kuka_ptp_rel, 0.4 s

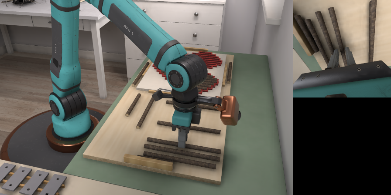R joints 48 10 105 0 64 -28, 507 -498 41, 0 0 -100, 35 94 0, 22. Camera 372 -1155 603, 4 85 -52, 100 -6 -2

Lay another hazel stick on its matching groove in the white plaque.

PTP_REL {A1 -0.07, A2 0.13, A3 0.30, A4 0.00, A5 -0.43, A6 0.07}
